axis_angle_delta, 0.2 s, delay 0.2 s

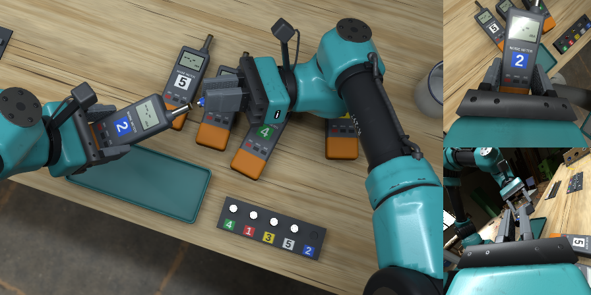R 722 52 187, -26 95 20, 86 32 -40, 12. L 657 199 147, 35 -63 -69, -88 -47 -1, 55. Camera 491 11 920, 21 2 -98, 11 -99 0

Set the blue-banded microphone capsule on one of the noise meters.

right position: -0.1 0.7 0.0; rotation: -0.08 0.71 0.70 0.7; gripper: 0.8
left position: 0.0 0.0 0.0; rotation: -0.97 -0.24 -0.01 0.1; gripper: 4.5
